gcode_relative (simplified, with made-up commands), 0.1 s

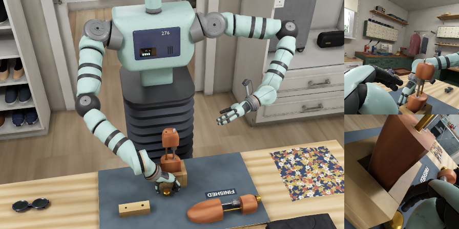R 493 -41 37, 0 -5 -100, 1 100 -5, 43, tips 12 12 105, 20 68 106, 5 68 105. L 330 204 229, -22 -85 -48, -88 38 -27, 78, tips 13 6 105, 18 -84 106, 3 -85 105. Base. Camera 1423 -167 1153, -77 13 -62, 17 98 -1

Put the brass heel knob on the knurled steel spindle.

T1 G91 G1 X0.0 Y0.0 Z0.0 A0.0 B0.0 C0.0 S43.5
T2 G91 G1 X0.0 Y0.0 Z0.0 A0.0 B0.0 C0.0 S77.9
